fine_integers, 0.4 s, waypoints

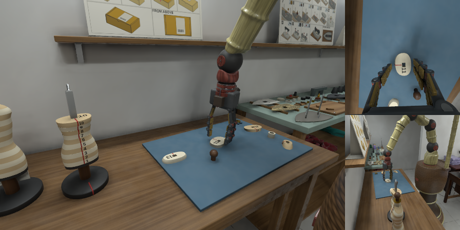R 549 -39 45, 4 1 -100, -98 -19 -4, 68. Camera 148 473 355, 76 -55 -34, -58 -81 1
54943,-3910,4548,-24022,19783,-399,6774

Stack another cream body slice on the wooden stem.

54893,-3941,3229,-24031,19791,-388,5236
